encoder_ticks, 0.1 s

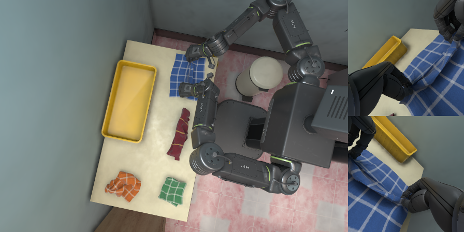R joints 82 63 -90 120 53 -64 59, 509 -225 38, -2 0 -100, 100 9 -2, 0, tips 13 41 101, 19 47 106, 3 45 104, -11 41 102, -23 42 92. L joints 107 5 -117 100 64 -67 105, 499 -66 38, -2 0 -100, -100 1 2, 0, tips 12 -29 104, 17 -41 105, 7 -40 105, -11 -38 103, -23 -40 92. Torso joints 588. Base. Camera 499 146 995, 2 -7 -100, -96 -27 0
2979,2770,1023,3411,2646,1314,2725,0,13,41,101,19,47,106,3,45,104,-11,41,102,-23,42,92,3268,2100,715,3191,2782,1289,3245,0,12,-29,104,17,-41,105,7,-40,105,-11,-38,103,-23,-40,92,588,0,0,2048

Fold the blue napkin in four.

3000,2771,1032,3416,2681,1292,2711,0,16,60,90,16,31,98,4,39,101,-11,41,102,-23,42,92,3286,2107,725,3191,2811,1291,3225,0,16,-59,90,16,-24,96,4,-33,101,-10,-39,102,-23,-41,92,588,0,0,2048
